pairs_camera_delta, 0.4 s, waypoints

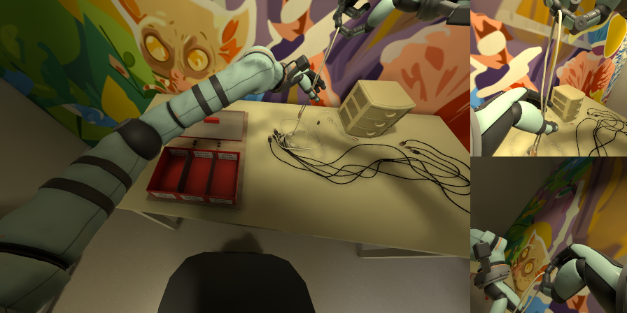R 200 -252 316, -54 24 81, -54 -83 -12, 0, tips 14 33 91, 16 44 92, 6 38 52. L 223 -165 429, 77 54 32, -37 80 -47, 31, tips 8 -31 105, 20 -73 106, 2 -76 108. Base. Head 2 44. Camera 532, -1 -55 -84

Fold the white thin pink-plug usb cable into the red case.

R: position x=+0 y=+8 z=+12 rotation rx=-2.0 ry=-1.3 rz=+0.9 thumb thumb_x=+2 thumb_y=+9 thumb_z=-5 index index_x=+2 index_y=-8 index_z=-5 middle middle_x=+0 middle_y=+0 middle_z=+0 | L: position x=-36 y=-9 z=-4 rotation rx=+2.1 ry=-3.6 rz=+2.0 grip=-25 thumb thumb_x=+1 thumb_y=-6 thumb_z=-2 index index_x=-2 index_y=+21 index_z=-1 middle middle_x=+1 middle_y=+20 middle_z=+0 | base forward=+0 left=+0 turn_left=+0.0 | head pan=-0.1 tilt=-0.1
